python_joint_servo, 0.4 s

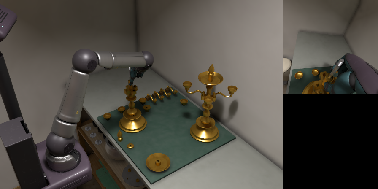R joints -15 31 -4 81 45 62 -60, 543 243 307, -29 15 -95, 52 85 -2, 8, tips 15 31 124, 16 62 125, 7 45 63, -10 43 56, -22 42 51. Torso joints 773. Base. Camera -157 -1001 1258, 42 69 -59, 84 -54 -3
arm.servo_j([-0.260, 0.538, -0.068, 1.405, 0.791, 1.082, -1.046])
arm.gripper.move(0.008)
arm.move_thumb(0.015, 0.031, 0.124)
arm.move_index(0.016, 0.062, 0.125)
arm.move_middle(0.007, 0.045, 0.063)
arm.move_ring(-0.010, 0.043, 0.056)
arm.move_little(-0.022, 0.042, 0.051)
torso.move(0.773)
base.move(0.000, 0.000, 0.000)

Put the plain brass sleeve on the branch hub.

arm.servo_j([-0.260, 0.539, -0.069, 1.407, 0.790, 1.080, -1.047])
arm.gripper.move(0.061)
arm.move_thumb(0.015, -0.007, 0.124)
arm.move_index(0.015, 0.100, 0.125)
arm.move_middle(0.006, 0.044, 0.070)
arm.move_ring(-0.010, 0.041, 0.063)
arm.move_little(-0.021, 0.040, 0.056)
